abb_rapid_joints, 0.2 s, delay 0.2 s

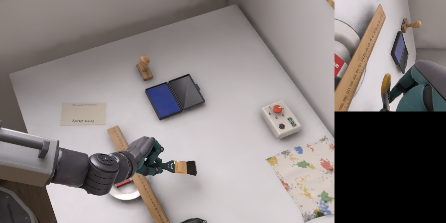R joints 26 66 95 58 -43 -144, 679 -186 67, 60 -32 -73, 41 91 -6, 0, tips 15 36 122, 16 62 122, 7 33 70, -8 29 65, -17 31 57. Torso joints 701. Camera 461 -632 1103, 25 48 -84, 91 -41 4
MoveAbsJ [25.6,66.4,94.5,58.0,-42.9,-144.0], vmax, fine, tool0;
g_MoveTo 0.0;
Set_thumb [14.9,36.1,122.1];
Set_index [15.8,61.7,122.1];
Set_middle [7.3,32.6,70.3];
Set_ring [-7.7,28.7,64.6];
Set_little [-16.7,31.0,57.0];
Set_torso [700.9];

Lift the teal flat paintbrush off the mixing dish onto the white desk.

MoveAbsJ [27.8,67.2,134.9,59.9,-53.7,-154.7], vmax, fine, tool0;
Set_thumb [16.9,50.7,116.6];
Set_index [17.6,49.0,119.3];
Set_middle [7.5,32.5,70.5];
Set_ring [-7.9,29.0,62.6];
Set_little [-16.0,31.0,57.9];
